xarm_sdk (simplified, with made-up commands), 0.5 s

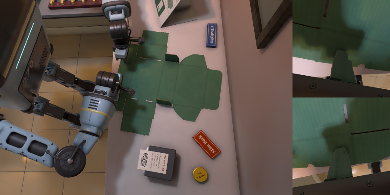R 390 10 28, 0 15 -99, 3 -99 -15, 0. L 385 167 31, 0 -16 -99, 4 -99 16, 0. Base. Camera 660 -291 1005, -14 28 -95, 98 19 -9
right.set_servo_cartesian([390.4, 10.3, 27.8, -171.1, 0.0, 1.6])
right.set_gripper_position(0)
left.set_servo_cartesian([385.2, 166.7, 31.2, 171.0, 0.4, 2.0])
left.set_gripper_position(0)
base.move(0.0, 0.0, 0.0)

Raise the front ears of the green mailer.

right.set_servo_cartesian([392.3, -62.8, 84.1, -179.7, 0.0, 1.5])
right.set_gripper_position(2)
left.set_servo_cartesian([383.2, 241.3, 86.6, 179.5, 0.2, 2.0])
